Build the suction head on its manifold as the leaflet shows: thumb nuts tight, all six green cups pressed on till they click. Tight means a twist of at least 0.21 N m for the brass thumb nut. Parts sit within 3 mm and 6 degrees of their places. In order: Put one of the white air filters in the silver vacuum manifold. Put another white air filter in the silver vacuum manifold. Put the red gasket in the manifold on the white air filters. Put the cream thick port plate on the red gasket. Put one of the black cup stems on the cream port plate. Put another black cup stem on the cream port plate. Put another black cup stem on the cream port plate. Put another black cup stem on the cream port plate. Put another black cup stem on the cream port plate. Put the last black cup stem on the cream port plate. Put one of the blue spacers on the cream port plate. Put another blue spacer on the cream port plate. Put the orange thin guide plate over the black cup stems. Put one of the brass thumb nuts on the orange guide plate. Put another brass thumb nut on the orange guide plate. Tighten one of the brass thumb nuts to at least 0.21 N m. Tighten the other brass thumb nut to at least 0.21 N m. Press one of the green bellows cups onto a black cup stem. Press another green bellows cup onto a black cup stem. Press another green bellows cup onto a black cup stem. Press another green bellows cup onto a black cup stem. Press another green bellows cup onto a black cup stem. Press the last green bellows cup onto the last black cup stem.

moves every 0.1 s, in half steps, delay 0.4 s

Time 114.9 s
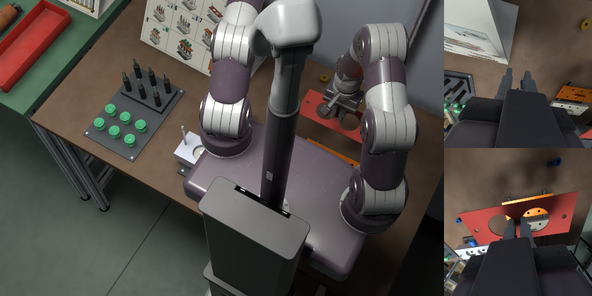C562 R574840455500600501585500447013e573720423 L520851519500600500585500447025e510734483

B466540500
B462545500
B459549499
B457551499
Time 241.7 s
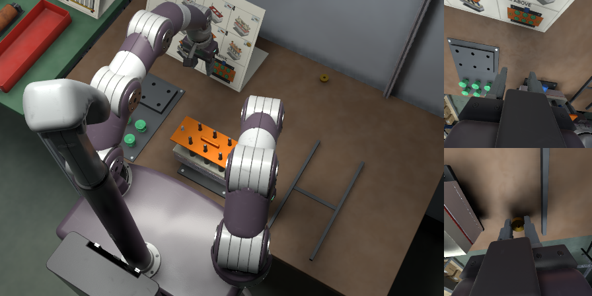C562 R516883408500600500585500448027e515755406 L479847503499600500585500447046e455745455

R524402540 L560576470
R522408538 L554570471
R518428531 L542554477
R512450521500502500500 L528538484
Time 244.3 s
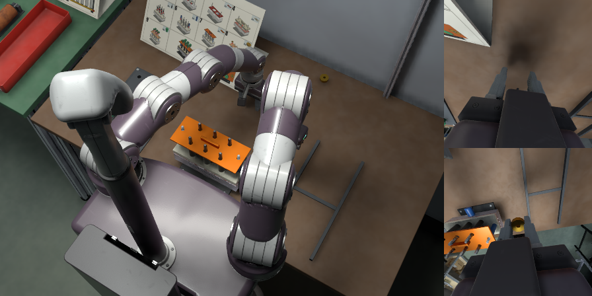C562 R541840432500600500585500447027e534722400 L520882496500600500585500447046e489779458

B555464500
B553465500
B549468500
B543472500
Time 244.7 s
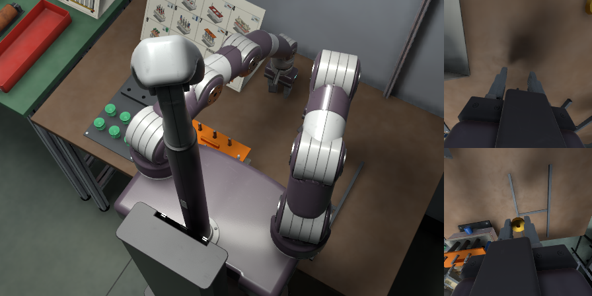C562 R562840442500600500585500447027e552722409 L542882507500600500585500447046e508779467

B535478500
B526483500
B517489500
B508495500
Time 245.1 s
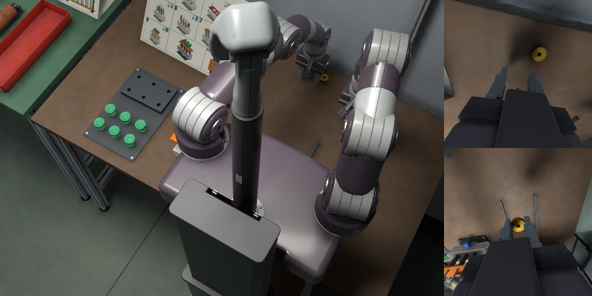C562 R587840454500600500585500447027e577721420 L567882518500600500585500447046e533779478

hold
hold
hold
hold
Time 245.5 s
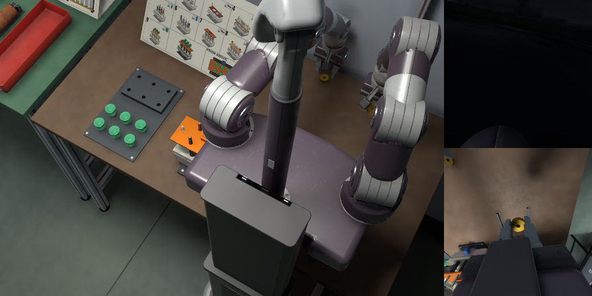C562 R601840460500600500585500447027e590721426 L580882524500600500585500447046e546778484

hold
hold
hold
hold
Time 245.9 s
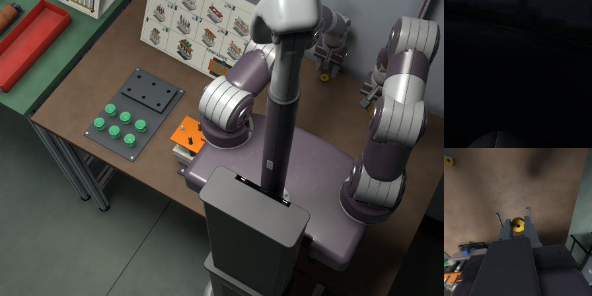C562 R600840459500600500585500447027e590721427 L580882524500600500585500447046e546779484

hold
hold
L494506490
L489514483
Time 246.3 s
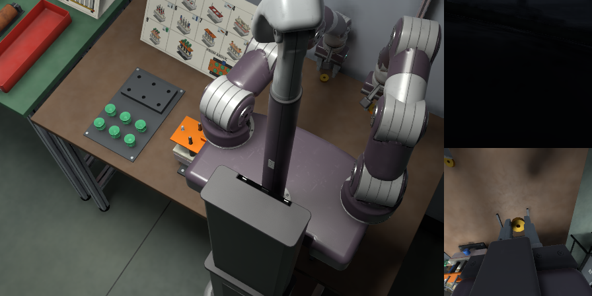C562 R600840460500600500585500447027e590721426 L580882524500600500585500447046e546779484

L493510486
L497500493
hold
hold
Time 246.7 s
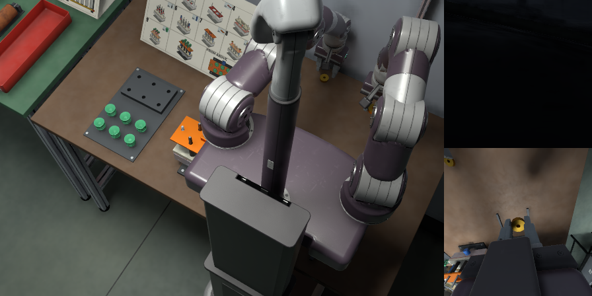C562 R600840460500600500585500447027e590721427 L580882524500600500585500447046e546779484

hold
L497508497
L495516495
L497520495
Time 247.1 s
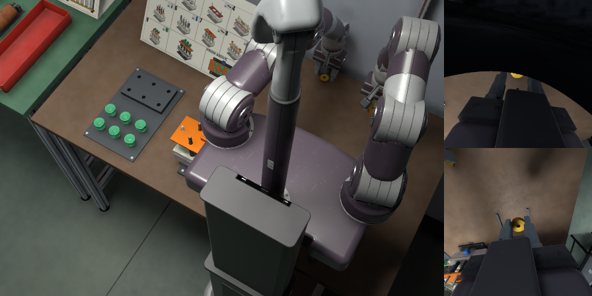C562 R600840460500600500585500447027e590721427 L579884522500600500585500447046e546778484

L498518498500500500500
L498514500
L498510498
hold
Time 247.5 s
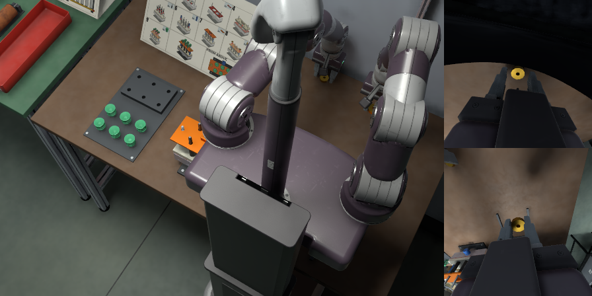C562 R600840460500600500585500447027e590721427 L578886522500600500585500447046e546780484

L498500498
hold
hold
L498498498500500500460
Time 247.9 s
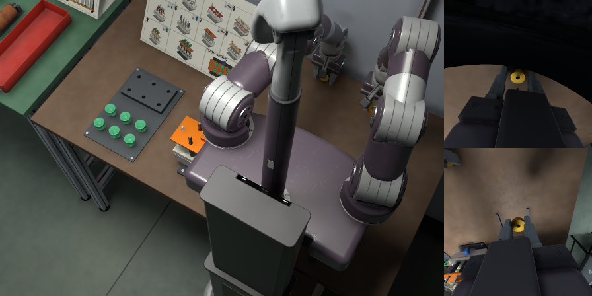C562 R600840460500600500585500447027e590721427 L578890522500600500585500447046e546784484

L498498498500500500460
L498498498500500500472
hold
hold
hold
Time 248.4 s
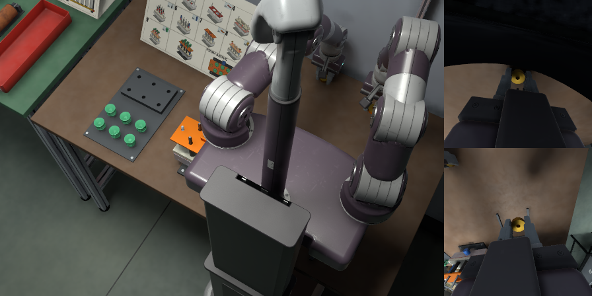C562 R600840460500600500585500447027e590721427 L578890522500600500585500447027e545784484

L498496498
L498486498
L497470497
L481448494
L460432487
L441428481
L427432478
